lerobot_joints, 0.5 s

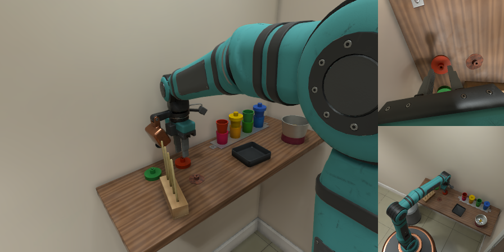R joints 18 1 108 0 71 -103, 621 -185 55, 0 0 -100, -100 9 0, 32. Base. Camera 93 217 458, 69 -58 -42, -66 -75 -6
{"j1.pos": 18.3, "j2.pos": 0.8, "j3.pos": 107.9, "j4.pos": 0.0, "j5.pos": 71.2, "j6.pos": -103.3, "grip.pos": 29, "forward.pos": 0.0, "left.pos": 0.0, "turn_left.pos": 0.0}

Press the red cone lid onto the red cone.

{"j1.pos": 18.3, "j2.pos": 1.1, "j3.pos": 109.1, "j4.pos": 0.2, "j5.pos": 69.7, "j6.pos": -103.4, "grip.pos": 29, "forward.pos": 0.2, "left.pos": -0.1, "turn_left.pos": 0.0}
